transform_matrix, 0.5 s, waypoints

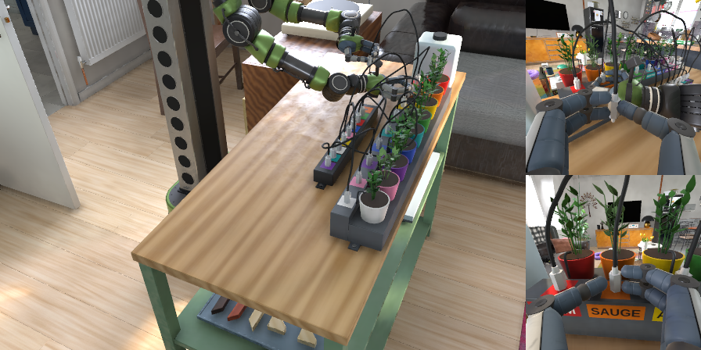R 756 -19 892, 100 8 -2, 9 -99 5, 17, tips 0 -16 127, 12 18 132, -12 17 131. L 599 47 936, 81 -57 -16, -58 -81 -3, 7, tips 0 13 129, 12 -11 130, -12 -11 130. Base. Camera 1026 -1421 1627, -40 69 -61, 88 47 -6
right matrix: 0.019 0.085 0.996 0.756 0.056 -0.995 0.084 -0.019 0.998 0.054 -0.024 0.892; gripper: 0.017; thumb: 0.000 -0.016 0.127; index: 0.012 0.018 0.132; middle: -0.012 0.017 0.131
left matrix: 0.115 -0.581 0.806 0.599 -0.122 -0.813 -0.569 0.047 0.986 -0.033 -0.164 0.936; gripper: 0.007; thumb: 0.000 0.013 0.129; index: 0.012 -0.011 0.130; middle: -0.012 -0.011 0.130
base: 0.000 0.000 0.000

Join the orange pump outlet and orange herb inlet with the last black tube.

right matrix: 0.073 0.096 0.993 0.678 0.061 -0.994 0.091 -0.024 0.995 0.054 -0.078 0.915; gripper: 0.027; thumb: 0.000 -0.022 0.129; index: 0.012 0.022 0.131; middle: -0.012 0.023 0.130
left matrix: 0.115 -0.581 0.805 0.599 -0.122 -0.813 -0.569 0.047 0.986 -0.033 -0.164 0.935; gripper: 0.000; thumb: 0.000 0.007 0.125; index: 0.012 -0.003 0.125; middle: -0.012 -0.005 0.127
